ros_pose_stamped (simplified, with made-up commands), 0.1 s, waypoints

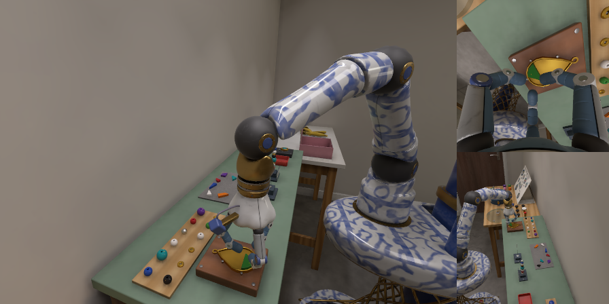R 442 354 59, 1 0 -100, 48 -88 0, 26, tips 0 -21 132, 18 10 133, -18 10 132. Base. Camera 397 710 405, 24 -92 -32, -97 -25 1
pose: {position: {x: 0.4419, y: 0.3544, z: 0.0585}, orientation: {x: 0.969, y: 0.247, z: 0.005, w: 0.001}}
gripper: {position: 0.0257}
thumb: {thumb_x: 0.0000, thumb_y: -0.0206, thumb_z: 0.1320}
index: {index_x: 0.0182, index_y: 0.0101, index_z: 0.1330}
middle: {middle_x: -0.0185, middle_y: 0.0102, middle_z: 0.1323}
base: {forward: 0.0000, left: 0.0000, turn_left: 0.000}

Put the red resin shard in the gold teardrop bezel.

pose: {position: {x: 0.4426, y: 0.3539, z: 0.0612}, orientation: {x: 0.970, y: 0.243, z: 0.005, w: 0.001}}
gripper: {position: 0.0259}
thumb: {thumb_x: 0.0000, thumb_y: -0.0208, thumb_z: 0.1321}
index: {index_x: 0.0183, index_y: 0.0102, index_z: 0.1329}
middle: {middle_x: -0.0186, middle_y: 0.0104, middle_z: 0.1322}
base: {forward: 0.0006, left: 0.0005, turn_left: 0.000}
